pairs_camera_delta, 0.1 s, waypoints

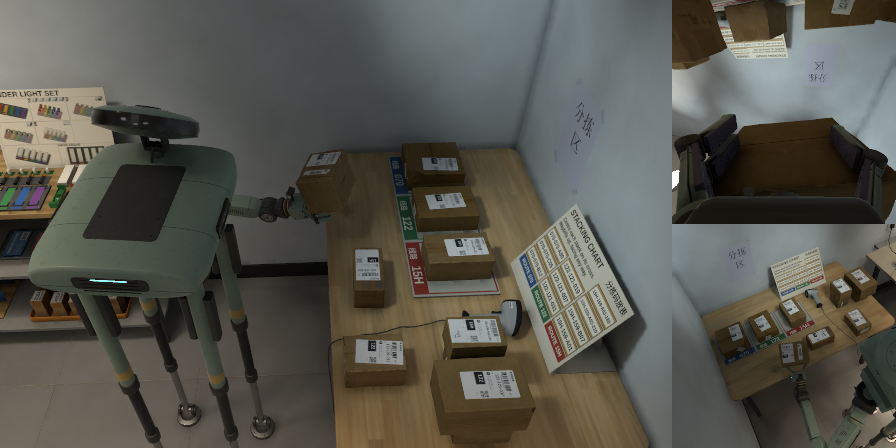R -11 -74 1945, 91 -10 -41, 21 -74 64, 109. Base. Camera 1438, -1 -73 -69

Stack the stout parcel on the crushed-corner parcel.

position x=+0 y=-1 z=-1 rotation rx=+0.3 ry=-0.2 rz=+0.3 grip=-1 | base forward=+16 left=+7 turn_left=-1.5
